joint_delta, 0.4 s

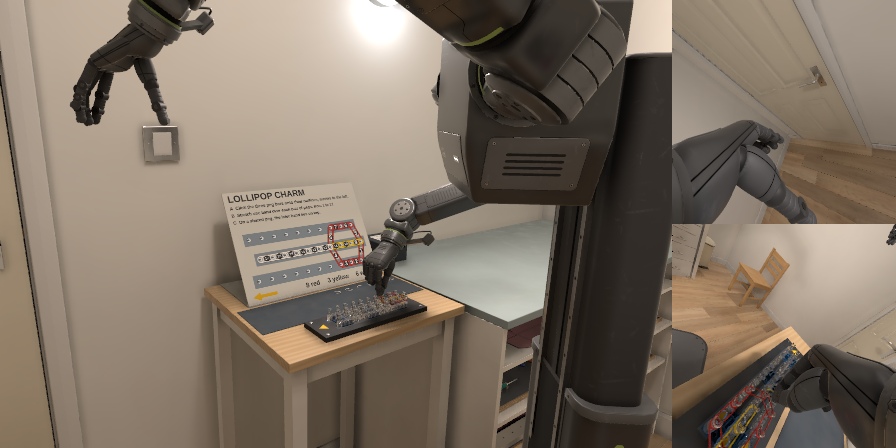R joints -54 37 24 111 92 -52 -83, 210 -358 58, 5 7 -100, 62 78 9, 0, tips 13 36 104, 14 44 105, 6 37 57, -8 34 51, -18 34 46. L joints 123 28 -112 98 83 -67 72, 568 70 461, 0 0 -100, -100 0 0, 81, tips 13 10 103, 18 -89 104, 3 -89 105, -11 -90 102, -24 -88 86. Torso joints 859. Base. Camera 238 682 466, 7 -97 -23, -100 -8 1

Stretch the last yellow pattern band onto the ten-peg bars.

R485504518523500495518500t500504498i501495498m500500500r500500500l500500500 B500500500
